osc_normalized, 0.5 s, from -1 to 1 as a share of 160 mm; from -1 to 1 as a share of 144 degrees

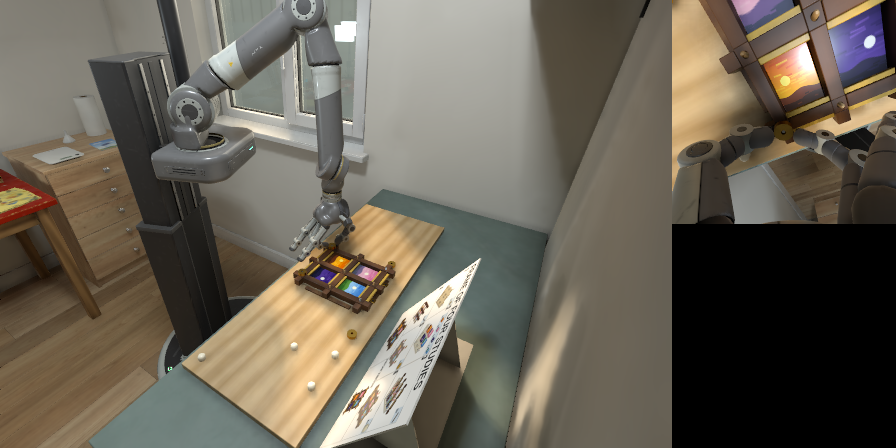R 443 19 60, 0 0 -100, -77 -64 0, 23, tips 0 -25 158, 30 124 158, 0 22 160, -30 125 157. Base. Camera 622 -885 729, -15 83 -54, 98 19 1

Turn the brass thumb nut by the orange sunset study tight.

[0.005, -0.002, 0.002, 0.002, -0.003, 0.297, 0.70, 0.000, 0.000, 0.000, 0.000, 0.000, 0.000, 0.000, 0.000, 0.000, 0.000, 0.000, 0.000, 0.000, 0.000, 0.000]
